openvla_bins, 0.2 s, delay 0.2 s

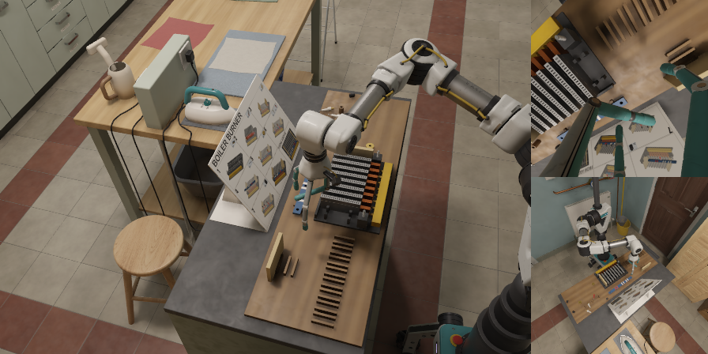R 142 78 1369, 8 66 75, -99 15 -2, 133, tips 0 53 154, 72 42 200, -72 41 199. Base. Camera 1202, -7 -67 -74

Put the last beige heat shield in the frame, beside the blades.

108 152 109 131 145 146 194 128 128 128 128 128 128 128 128 128 128 128 128
